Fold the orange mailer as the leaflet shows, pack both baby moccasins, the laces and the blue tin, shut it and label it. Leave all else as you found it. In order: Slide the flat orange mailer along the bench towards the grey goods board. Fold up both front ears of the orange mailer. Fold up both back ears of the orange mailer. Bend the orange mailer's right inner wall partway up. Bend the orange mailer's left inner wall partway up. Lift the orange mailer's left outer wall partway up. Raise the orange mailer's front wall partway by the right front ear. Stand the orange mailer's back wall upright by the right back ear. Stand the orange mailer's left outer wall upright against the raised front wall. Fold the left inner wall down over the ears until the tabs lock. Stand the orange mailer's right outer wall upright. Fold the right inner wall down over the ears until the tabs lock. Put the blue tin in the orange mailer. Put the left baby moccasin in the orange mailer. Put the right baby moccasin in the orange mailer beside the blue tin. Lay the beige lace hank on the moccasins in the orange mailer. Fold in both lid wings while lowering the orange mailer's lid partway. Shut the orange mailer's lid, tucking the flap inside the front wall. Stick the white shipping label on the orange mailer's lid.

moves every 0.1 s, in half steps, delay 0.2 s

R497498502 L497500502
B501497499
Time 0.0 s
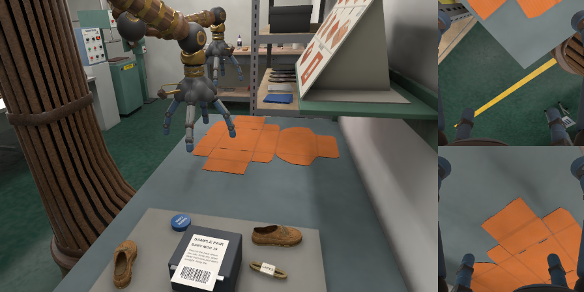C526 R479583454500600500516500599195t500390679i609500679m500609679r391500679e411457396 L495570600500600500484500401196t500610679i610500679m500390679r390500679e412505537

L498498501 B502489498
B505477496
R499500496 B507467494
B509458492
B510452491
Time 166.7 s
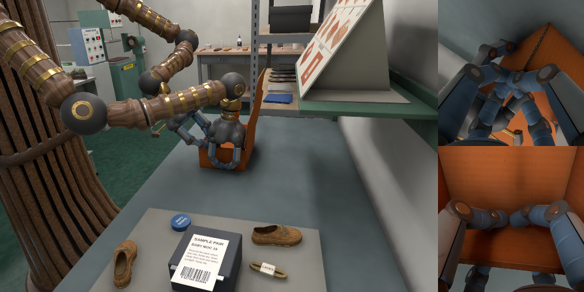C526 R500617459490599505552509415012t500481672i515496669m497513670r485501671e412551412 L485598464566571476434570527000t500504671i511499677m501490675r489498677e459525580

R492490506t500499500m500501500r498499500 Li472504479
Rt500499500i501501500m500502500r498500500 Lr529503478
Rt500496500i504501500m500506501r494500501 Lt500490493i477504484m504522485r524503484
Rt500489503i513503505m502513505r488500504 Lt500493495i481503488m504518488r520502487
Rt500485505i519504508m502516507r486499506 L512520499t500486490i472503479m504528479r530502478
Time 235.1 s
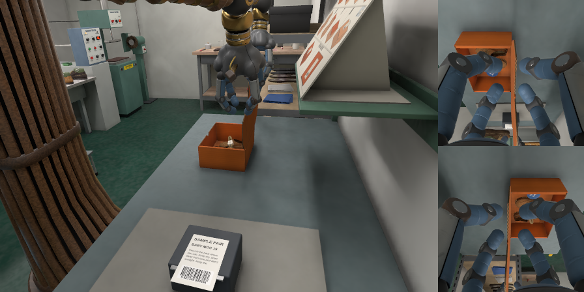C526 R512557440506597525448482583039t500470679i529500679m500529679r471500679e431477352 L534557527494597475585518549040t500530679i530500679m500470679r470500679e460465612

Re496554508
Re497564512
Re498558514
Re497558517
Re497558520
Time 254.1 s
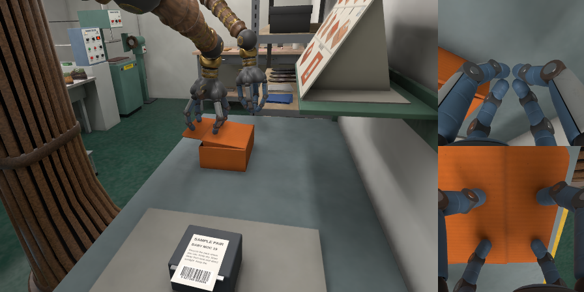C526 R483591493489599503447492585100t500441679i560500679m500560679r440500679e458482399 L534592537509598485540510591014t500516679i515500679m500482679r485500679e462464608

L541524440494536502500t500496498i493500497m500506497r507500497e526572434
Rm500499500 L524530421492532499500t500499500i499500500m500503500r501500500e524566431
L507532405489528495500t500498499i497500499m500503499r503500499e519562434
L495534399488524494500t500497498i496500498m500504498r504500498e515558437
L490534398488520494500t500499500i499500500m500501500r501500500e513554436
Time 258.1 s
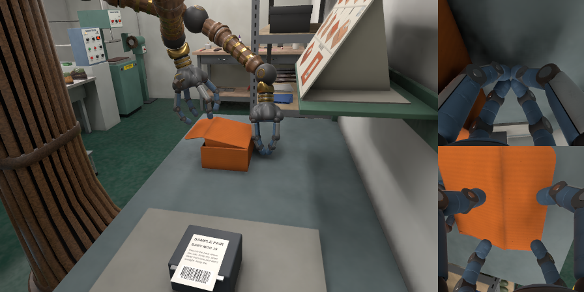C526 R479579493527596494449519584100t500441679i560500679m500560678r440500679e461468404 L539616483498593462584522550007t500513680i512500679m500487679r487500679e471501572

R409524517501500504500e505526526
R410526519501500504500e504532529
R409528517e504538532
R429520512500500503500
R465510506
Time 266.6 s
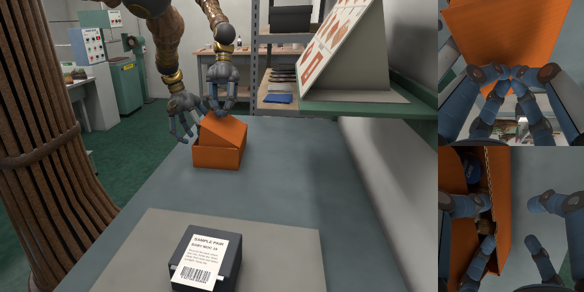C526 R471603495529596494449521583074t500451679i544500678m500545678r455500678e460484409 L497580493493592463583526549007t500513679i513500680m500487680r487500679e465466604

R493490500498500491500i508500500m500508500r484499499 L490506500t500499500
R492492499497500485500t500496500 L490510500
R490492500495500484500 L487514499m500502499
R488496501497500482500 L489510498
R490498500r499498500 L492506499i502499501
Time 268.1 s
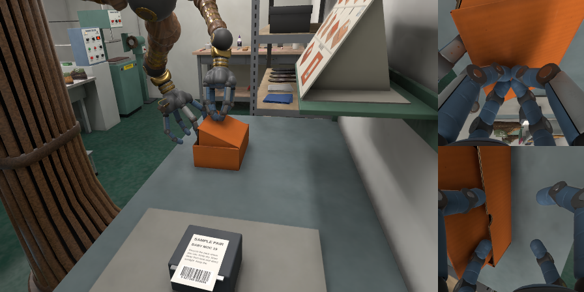C526 R468601497543590490455531584099t500441679i559500679m500559679r440500679e461486418 L494585494493593463584526547007t500513679i511500678m500486680r487500679e465469605

R471488504502500509500 L490512500
R471482504504500512500t500501500 L492512499i502500501
R471476504504500512500 L492514499
R474472505504500512500 L493514500
R484482502502500509500 L494508499
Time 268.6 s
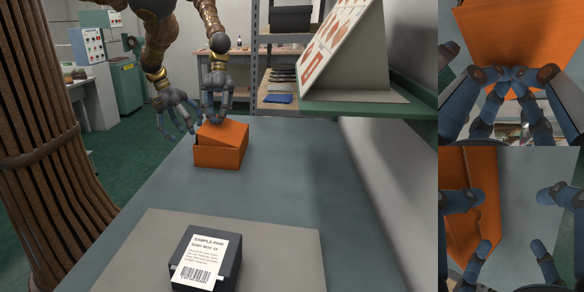C526 R461599499538592491454527584100t500440679i559500679m500559679r440500679e461486418 L492588495493593463584526547007t500513679i511500678m500486680r487500679e465469604

hold
hold
hold
hold
R494488455498500507500t500503500i497500500m500497500r502500500e498478460 L496508498
R492478412495502514500t500508500i491500500m500491500r508500500e492460422 L494516499500498500500
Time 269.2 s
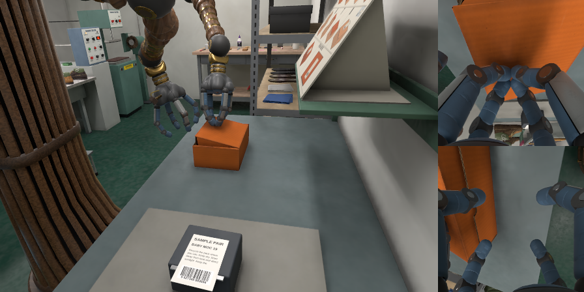C526 R458596500533594492452524584100t500440679i559500679m500560679r440500679e461485416 L492590495493593463584526547007t500513679i511500679m500486680r487500679e465471604

R495474395496504518500t500512500i488500500m500488500r512500500e485454402 L493520498
R495476395496502518500t500512500i488500500m500488500r511500500 L493518498
R495476395495502516500t500507500i494500500m500494500r511500500 L494516499i500501500
R497476395496502515500t500506498i491500497m500491497r508500498e467456408 L496516501
R500478396498502514500t500502500i498500500m500498500r501500500e462452411 L494514499
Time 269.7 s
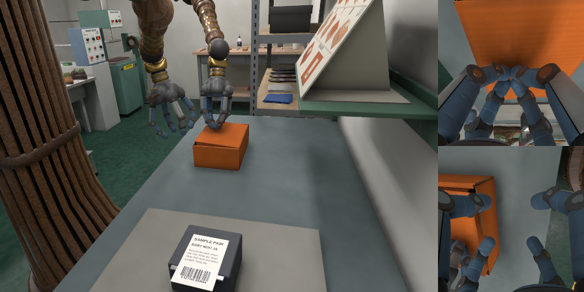C526 R456591479522597489451521584077t500452679i549500679m500549679r451500679e458476396 L491594495493593463584526548007t500513679i512500679m500486680r487500679e465473604

R500480396498502514500t500501500i499500500m500499500r501500500 L494510499
R501482397499502513500t500508498i489500497m500489497r512500497 Lt500498499
R503482396498502511500t500501501i499500501m500499501r500500501 L497500500
R505484395500502510500t500503499i496500499m500496499r503500499e443454423 L497480500
R509484397502502509500t500497501i504500502m500504502r495500502e440456428 L501458502
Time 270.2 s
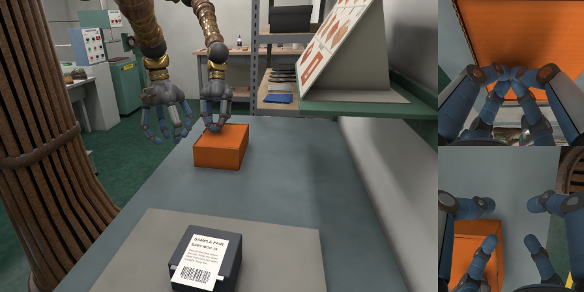C526 R456585450509599487449516585063t500459678i541500678m500541678r459500678e446463370 L491596495493593463584526548006t500512679i512500679m500486680r487500679e465475604

R509484397503502508500t500498501e435462431 L520452507500500497500t500499500
R509486397505502506500e430462432 L539460516499498496500
R511488397505502506500 L554470523498498494500
R515488395505502506500 L561478525497498492500t500499499i499500500e494500509
R516490397508500504500 L565482524498498491500e498500504
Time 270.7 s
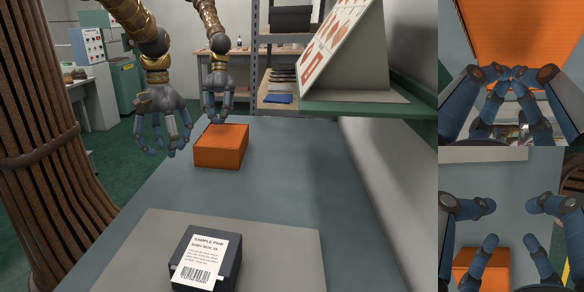C526 R458581422501599490450509586063t500458679i541500679m500541679r458500679e428451349 L495588497495593463584524548007t500513680i512500679m500486680r487500679e464470606

R519492397508500501500 L559484523498498491500e496506505
R520494399510502500500 L533490515e496508505
R523492399510502500500 L512494506e502504496
R523496399512502499500 Le502506496
R525496399513500498500
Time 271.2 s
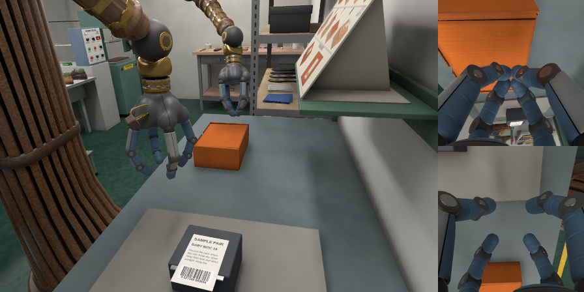C526 R463579393497600498450501587064t500458679i541500679m500541679r458500679e407445335 L511583502501592461585520549007t500513679i512500679m500487680r487500679e462469609

R527500398515500497500
R528500400516502495500
R531500400518502494500e453554477
R533502404518502491500e463558483 L497498502
R536504404520502490500e471568487
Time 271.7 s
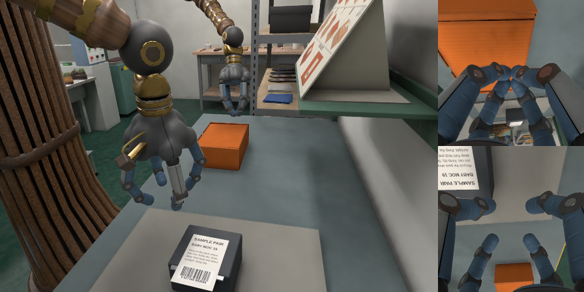C526 R471579365499599512451489587064t500458679i541500679m500541679r458500679e389452325 L511583502501592461585519549007t500513679i512500679m500487680r487500679e462469609

R539506404522502489500e482578493
R539508404522502489500e493582500
R538508413521502487500e508576507
R522506449511500492500
R506502488502500496500
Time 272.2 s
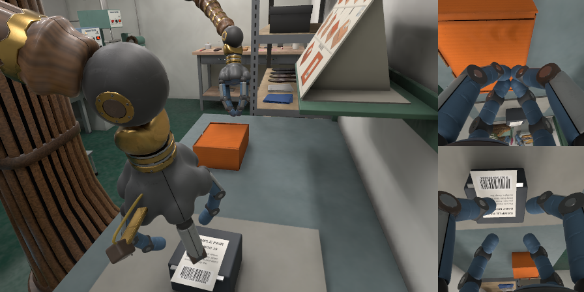C526 R481580338507594533451475584064t500458679i541500679m500541679r458500679e380471322 L511583502501592461585519549007t500513679i512500679m500487680r487500679e462469609

R499496506
hold
hold
hold
R500500503
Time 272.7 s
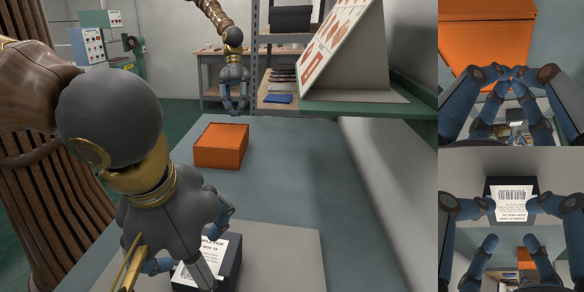C526 R484581331511592538450472582064t500458679i541500679m500541679r458500679e381476323 L511583502501592461585519549007t500513679i512500679m500487680r487500679e462469609

R499498506 L500500503
hold
R498496504
hold
hold
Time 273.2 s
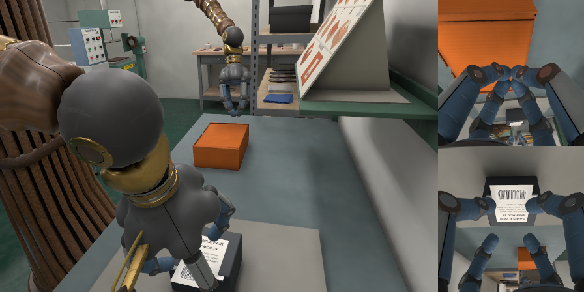C526 R485581332511592538450472582064t500458679i541500679m500541679r458500679e381476323 L511583502501592461585519549007t500513679i512500679m500487680r487500679e462469609

R496532498
R495562496500498500500e521544512
R496562498e527542513
R500546500e521534512
R498538504e520530510
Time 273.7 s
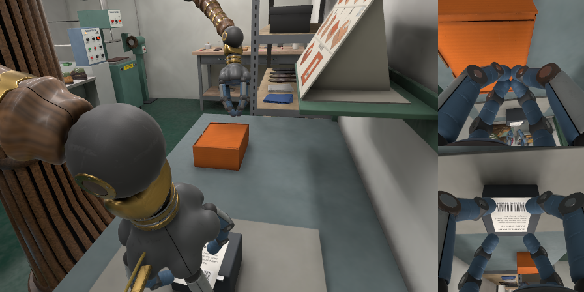C526 R484590331510592538450472582064t500458679i541500679m500541679r458500679e382481324 L511583502501592461585519549007t500513679i512500679m500487680r487500679e462469609

R498534507
R501518512
R501504519t500502500i498500500m500498500r502500500
R502496516t500504499i496500499m500496499r504500499
R500494510t500507497i491500497m500492497r509500497
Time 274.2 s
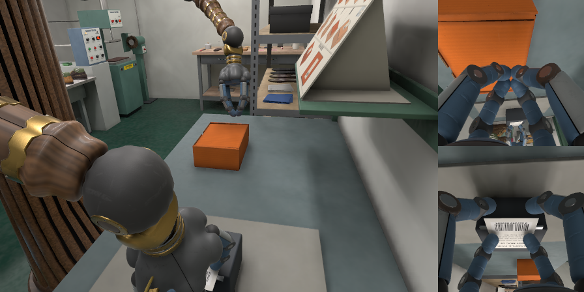C526 R485599332511592538450472582064t500458679i541500679m500541679r458500679e385488326 L511583502501592461585519549007t500513679i512500679m500487680r487500679e462469609

R499494506t500508497i489500496m500489496r511500496
R500492503t500507498i490500497m500490497r510500497
R500492503t500497503i504500503m500504503r496500503
R498492504t500499503i502500504m500503504r497500504
R498492504t500501502i502500503m500502503r499500503
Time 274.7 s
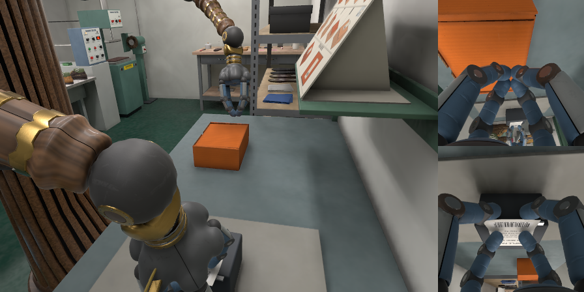C526 R485598334511592538450472582042t500468676i530500675m500530675r470500675e385487325 L511583502501592461585519549007t500513679i512500679m500487680r487500679e462470609

R498492504t500503499i497500499m500497499r503500499
R498492504t500502500i498500500m500498500r502500500
Rt500501499i498500499m500498499r502500499
R500494503t500504499i494500498m500495498r506500498
R500492503t500504500i496500500m500497500r504500500
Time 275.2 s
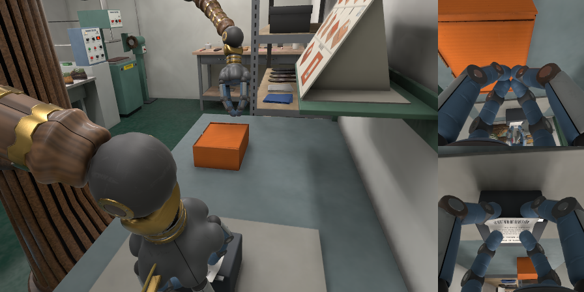C526 R485597334511592538450472582045t500468679i532500679m500532678r468500678e384486325 L511583502501592461585519549007t500513679i512500679m500487680r487500679e462469609

Rm500498501
R497494502t500503501i498500502m500499502r502500502
R497494502t500504501i496500501m500497501r503500501
R498492501t500504500i495500500m500495500r505500500
R498492501t500505500i495500500m500495500r506500500
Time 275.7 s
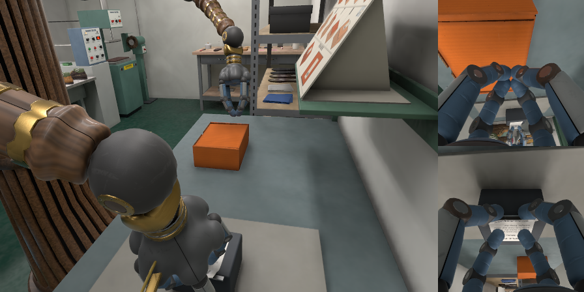C526 R485596334511592538450472582036t500473679i527500679m500529679r472500679e384486325 L511583502501592461585519549007t500513679i512500679m500487680r487500679e462469609

Rt500505500i494500500m500495500r506500500
R496494501t500505500m500495500r505500500
R496492501t500505500i494500500m500494500r506500500
R497492500t500504500m500494500
R498492501t500503499i494500498m500495498r505500498
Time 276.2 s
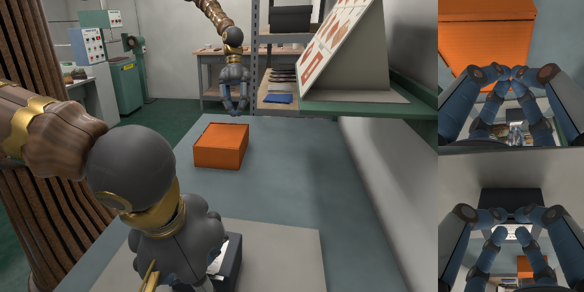C526 R485595334511592538450472582022t500480679i520500679m500522679r480500679e384485325 L511583502501592461585519549007t500513679i512500679m500487680r487500679e462469609

R498492501t500502499i497500499m500497499r503500499e510494503
R497492500i497500499m500497499r503500499
Rt500504498i494500497m500494497r506500497
Rt500501501i500500501m500499501r501500501
Rt500499500i498500499m500499500r501500500
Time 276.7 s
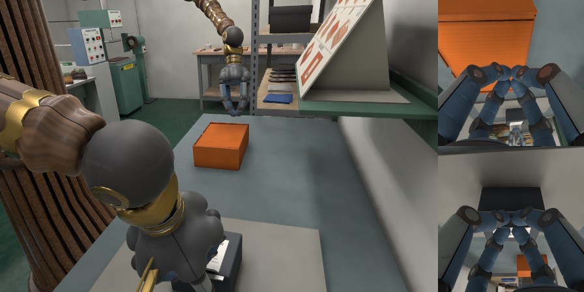C526 R485593333511592538450472582011t500484678i514500678m500515678r486500678e384484324 L511583502501592461585519549007t500513679i512500679m500487680r487500679e462469609

Rt500502499i494500497m500496498r505500497
R498496504t500505496i490500494m500491494r509500494
R500486510t500506496i490500494m500491494r509500494
R501474514t500505497
R502466516t500502499i495500497m500496498r504500498
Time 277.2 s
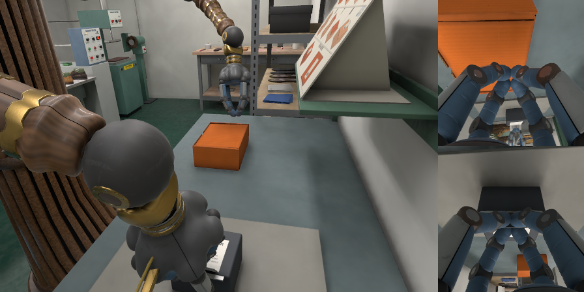C526 R485593334511592538450472582006t500487677i511500677m500512677r489500677e384484324 L511583502501592461585519549007t500513679i512500679m500487680r487500679e462469609

R503462518
R503460520e512476499
R504460522
R504458522
R505456526
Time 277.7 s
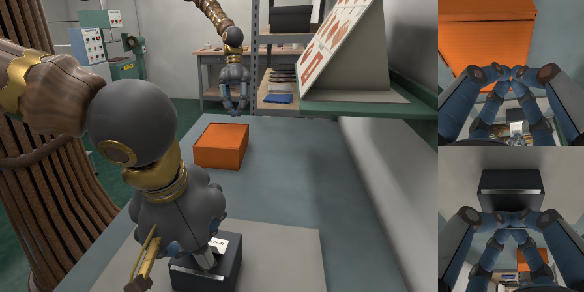C526 R486584338511592538450472582006t500487677i511499677m500512676r489500677e383478323 L511583502501592461585519549007t500513679i512500679m500487680r487500679e462470609

R505450531e508470501
R507444537e514466502
R512440546e512464503
R511442552i495501498e518468504
R508460534
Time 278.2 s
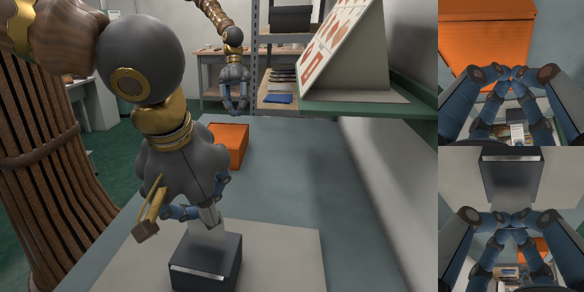C526 R489571346511592537450473582006t500487677i511499677m500512676r489500677e382469323 L511583502501592461585519549007t500513679i512500679m500487680r487500679e462469609

R502486513
Rt500503499i494501497m500495497r506500497
hold
hold
hold
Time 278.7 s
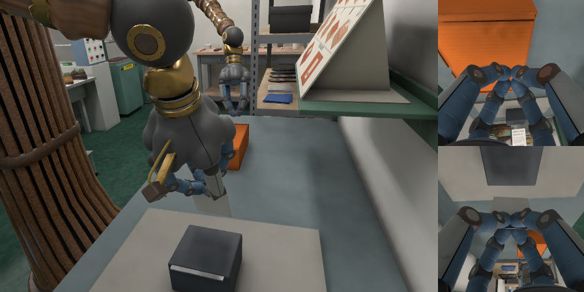C526 R490564352511592538450472582006t500487677i511500677m500512677r489500677e384464323 L511583502501592461585519549007t500513679i512500679m500487680r487500679e462469609

R495496504i494500496m500494497
Rt500503498
hold
Ri493501496r506500496
Rm500494496r507500496
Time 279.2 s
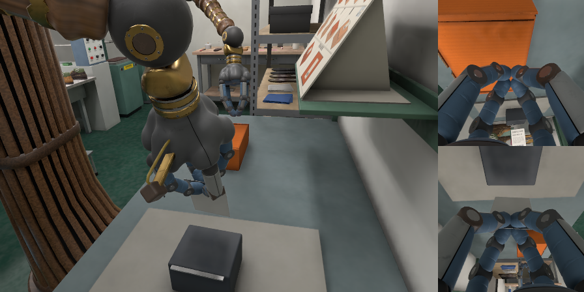C526 R490564352511592538450472582005t500487677i511500677m500512677r489500677e383464323 L511583502501592461585519549007t500513679i512500679m500487680r487500679e462469609

hold
R499496526494506502500t500504498i492501496m500493496
R501496566486518505500e528454511
R501494596480528507500e548428522
R500494604480530507500e562426531
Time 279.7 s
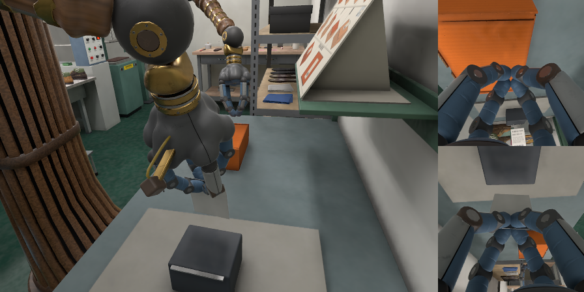C526 R490565355511593535453474585005t500487677i511500677m500512676r489500677e384462323 L511583502501592461585519549007t500513679i512500679m500487680r487500679e462469609

R500496604482532506500i492500495e568426539
R499500603484532502500e574432547
R498502598486532498500e576442553
R497500594488532497500e576452556
R497500594489530495500m501493496e569488546
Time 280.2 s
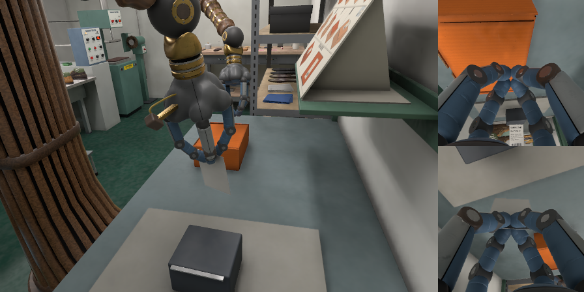C526 R491565382514598514481488598005t500487677i511500677m500512676r489500677e399441332 L511583503501592461585520549007t500513679i512500679m500487680r487500679e462470609

R498502596491530494500e552534524
R498506596491532492500e551554519
R497506597493532488500
R496508602495532484500
R496510602496534481500
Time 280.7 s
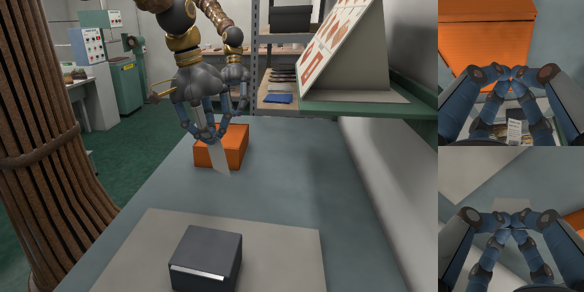C526 R492566408522598499511498599005t500487677i511500677m500512676r489500677e415440342 L511583503501592461585519549007t500513679i512500679m500487680r487500679e462469609

R496510600497532480500e571552557
R495510595501530477500e566554556
R493510592502528476500e561564557
R492510588503526473500e560570565
R493512585504526472500e558572572
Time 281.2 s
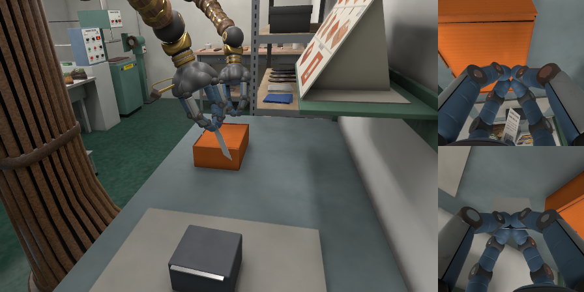C526 R492569435538592488539496592005t500487677i511500677m500512676r489500677e433452355 L511583503501592461585520549007t500513679i512500679m500487680r487500679e462469609

R493514582506524471500e550574572
R494514579508520470500e544572574
R494514576509518468500
R492514573509518468500
R492514570511516467500e526572580
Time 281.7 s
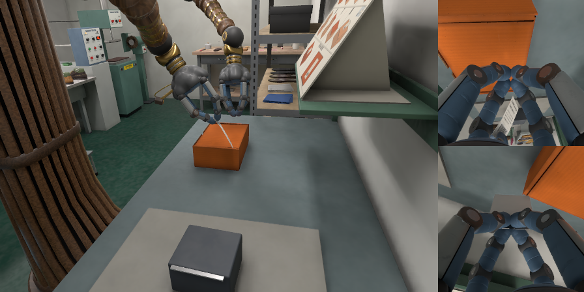C526 R492572458558579482555478581005t500487677i511500677m500512676r489500677e448471374 L511584503501592461585520549007t500513679i512500679m500487680r487500679e462469609

R493516568511514467500e522568583
R493514568512512466500e515568581
R493516565515512467500e508566576
R493516562515510467500e503564575
R493514558514508468500e499558573
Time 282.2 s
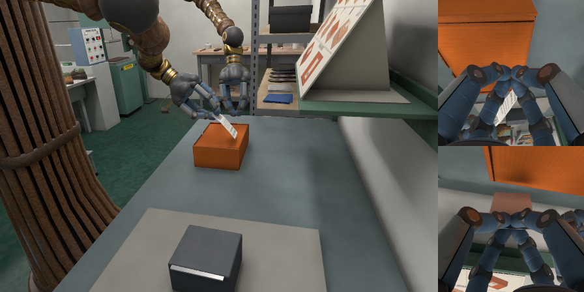C526 R491576477577561480555453569005t500487677i511500677m500512676r489500677e455491395 L511583503501592461585520549007t500513679i512500679m500487680r487500679e462469609

R494508536509504478500e497536547
R495502511e499510516
hold
hold
hold
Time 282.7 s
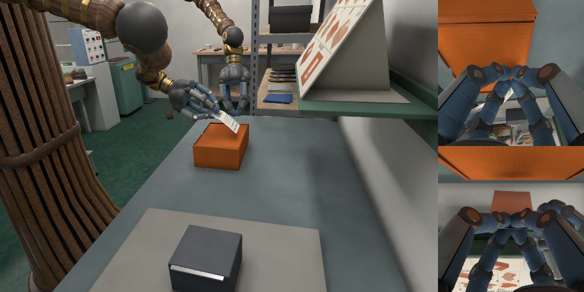C526 R491578488586547480548438561005t500487677i511500677m500512676r489500677e455503410 L511583503501592461585520549007t500513679i512500679m500487680r487500679e462469609

hold
R499500498
R499500496
hold
hold
